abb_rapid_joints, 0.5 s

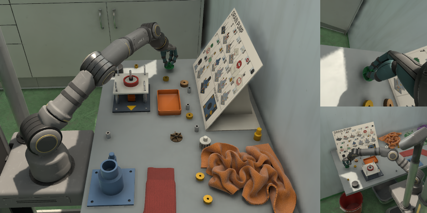R joints -31 51 38 54 -46 49 29, 471 478 39, 0 0 -100, 77 64 0, 8, tips 13 30 105, 18 49 105, 4 51 105. Torso joints 374. Base. Camera 410 -754 809, 1 77 -63, 100 -3 -1
MoveAbsJ [-31.5,50.9,37.9,54.5,-45.9,48.7,29.4], vmax, fine, tool0;
g_MoveTo 7.6;
Set_thumb [13.0,29.7,104.6];
Set_index [17.7,48.7,105.2];
Set_middle [4.0,51.2,104.8];
Set_torso [374.1];
Set_base [0.0,0.0,0.0];

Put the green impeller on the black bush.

MoveAbsJ [-31.0,37.4,37.3,58.7,-42.7,59.0,36.9], vmax, fine, tool0;
g_MoveTo 0.0;
Set_thumb [14.1,41.6,100.5];
Set_index [17.0,41.2,102.4];
Set_middle [4.1,47.5,103.2];
